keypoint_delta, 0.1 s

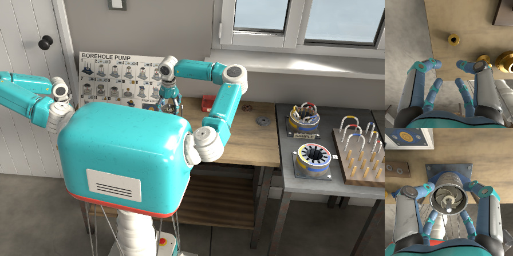R -86 1088 1421, -1 100 0, 63 1 -78, 73, tips 0 -43 123, 43 0 123, 0 43 123, -43 0 123. L -548 1188 1406, 0 100 -1, 79 1 61, 42, tips 0 28 123, 27 0 123, 0 -28 123, -27 0 123. Camera 1247, 1 65 76, 100 -2 0

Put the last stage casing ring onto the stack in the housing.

R511466502479501512521501489t500485500i515500500m500515500r485500500 L500500500504499502496499497t500500499i500500500m500500500r500500500
